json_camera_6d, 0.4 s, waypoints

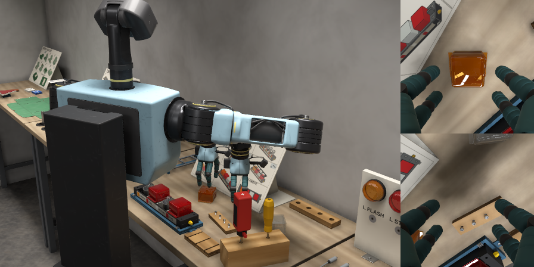R 132 202 1552, 0 95 33, -10 33 -94, 66, tips 19 -41 131, 19 41 131, -19 41 131, -19 -41 131. L 29 169 1721, 0 94 33, -32 31 -89, 66, tips 19 41 131, 19 -41 131, -19 -41 131, -19 41 131. Base. Camera 1666, -1 -94 -33
{"right": {"position": [0.132, 0.202, 1.552], "rotation": [0.995, 0.028, -0.096, -0.100, 0.326, -0.940], "gripper": 0.066, "thumb": [0.019, -0.041, 0.131], "index": [0.019, 0.041, 0.131], "middle": [-0.019, 0.041, 0.131], "ring": [-0.019, -0.041, 0.131]}, "left": {"position": [0.029, 0.169, 1.721], "rotation": [0.947, 0.104, -0.305, -0.322, 0.313, -0.894], "gripper": 0.066, "thumb": [0.019, 0.041, 0.131], "index": [0.019, -0.041, 0.131], "middle": [-0.019, -0.041, 0.131], "ring": [-0.019, 0.041, 0.131]}, "base": [0.000, 0.000, 0.000]}

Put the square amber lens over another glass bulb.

{"right": {"position": [0.131, 0.201, 1.552], "rotation": [0.995, 0.028, -0.096, -0.099, 0.325, -0.940], "gripper": 0.066, "thumb": [0.019, -0.041, 0.131], "index": [0.019, 0.041, 0.131], "middle": [-0.019, 0.041, 0.131], "ring": [-0.019, -0.043, 0.131]}, "left": {"position": [0.028, 0.214, 1.737], "rotation": [0.949, 0.095, -0.299, -0.314, 0.316, -0.895], "gripper": 0.063, "thumb": [0.019, 0.038, 0.131], "index": [0.019, -0.038, 0.131], "middle": [-0.019, -0.038, 0.131], "ring": [-0.019, 0.038, 0.131]}, "base": [0.000, 0.000, 0.000]}
